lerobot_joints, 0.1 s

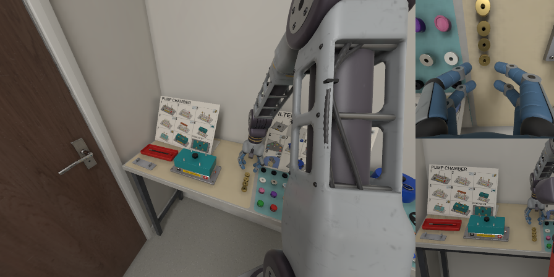R joints 24 26 119 0 35 -74, 714 -190 56, 0 0 -100, 64 77 0, 37, tips 18 -29 147, 18 24 146, -18 24 146, -18 -24 146. Torso joints 410. Base. Head -18 33. Camera 297 162 541, 80 -26 -54, -31 -95 0
{"j1.pos": 23.8, "j2.pos": 26.1, "j3.pos": 119.0, "j4.pos": 0.1, "j5.pos": 34.7, "j6.pos": -73.9, "grip.pos": 30, "thumb_x.pos": 18.5, "thumb_y.pos": -29.1, "thumb_z.pos": 146.7, "index_x.pos": 18.4, "index_y.pos": 24.4, "index_z.pos": 146.4, "middle_x.pos": -18.4, "middle_y.pos": 24.3, "middle_z.pos": 146.3, "ring_x.pos": -18.4, "ring_y.pos": -24.4, "ring_z.pos": 146.4, "t1.pos": 409.6, "forward.pos": 0.0, "left.pos": 0.0, "turn_left.pos": 0.0, "pan.pos": -18.3, "tilt.pos": 32.9}

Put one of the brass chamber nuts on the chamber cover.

{"j1.pos": 23.7, "j2.pos": 26.8, "j3.pos": 119.1, "j4.pos": -0.4, "j5.pos": 33.8, "j6.pos": -73.3, "grip.pos": 18, "thumb_x.pos": 18.5, "thumb_y.pos": -24.6, "thumb_z.pos": 145.6, "index_x.pos": 18.4, "index_y.pos": 17.0, "index_z.pos": 144.4, "middle_x.pos": -18.4, "middle_y.pos": 16.8, "middle_z.pos": 144.3, "ring_x.pos": -18.4, "ring_y.pos": -16.9, "ring_z.pos": 144.4, "t1.pos": 409.6, "forward.pos": 0.0, "left.pos": 0.0, "turn_left.pos": 0.0, "pan.pos": -18.1, "tilt.pos": 32.9}
